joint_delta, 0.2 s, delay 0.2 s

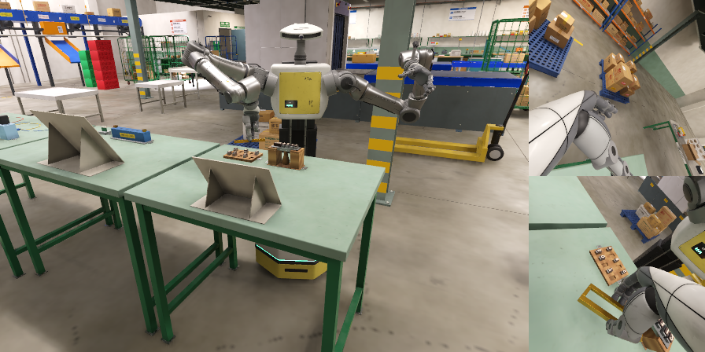R joints 102 65 -110 103 -55 79 40, 496 -224 153, 25 5 -97, -97 -5 -26, 32, tips 15 28 133, 25 77 135, 7 76 135, -11 47 60. L joints -2 63 56 126 -105 86 -65, 461 456 387, 78 -59 -21, -47 -77 42, 104, tips 9 10 133, 25 -112 135, 6 -113 135, -11 -113 131. Torso joints 706. Base. Camera 1832 -49 540, -92 -8 -39, -8 100 -2

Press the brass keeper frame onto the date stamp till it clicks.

R538450508613513335813486t502525492i499487497m500488496r500499500 L500501500499500500500500 B500500500
